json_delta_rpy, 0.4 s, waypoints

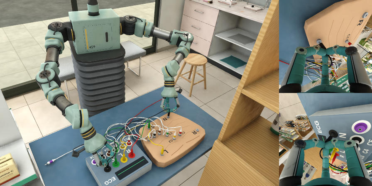R 757 -137 107, 47 32 -83, -83 48 -28, 1, tips 0 -9 132, 5 3 130, -8 6 133. L 539 289 92, 45 -13 -88, 67 71 24, 1, tips 0 9 132, 5 -3 130, -8 -6 132. Base. Camera 1313 -240 929, -73 32 -61, 37 93 4

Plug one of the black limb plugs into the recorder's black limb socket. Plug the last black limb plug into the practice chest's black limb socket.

{"right": {"position": {"x": -4.0, "y": -2.2, "z": -1.6}, "rotation": {"roll": -0.5, "pitch": 0.3, "yaw": 0.2}, "grip": 0.00, "thumb": {"thumb_x": 0.0, "thumb_y": 7.4, "thumb_z": -4.7}, "index": {"index_x": -5.0, "index_y": -3.4, "index_z": -4.0}, "middle": {"middle_x": 10.6, "middle_y": -7.1, "middle_z": -8.3}}, "left": {"position": {"x": -5.4, "y": 1.4, "z": -1.2}, "rotation": {"roll": 0.1, "pitch": 0.6, "yaw": 0.1}, "grip": 0.00, "thumb": {"thumb_x": 0.0, "thumb_y": -7.4, "thumb_z": -4.7}, "index": {"index_x": -6.1, "index_y": 3.9, "index_z": -5.0}, "middle": {"middle_x": 9.6, "middle_y": 7.0, "middle_z": -7.7}}, "base": {"forward": -0.1, "left": -0.1, "turn_left": 0.0}}
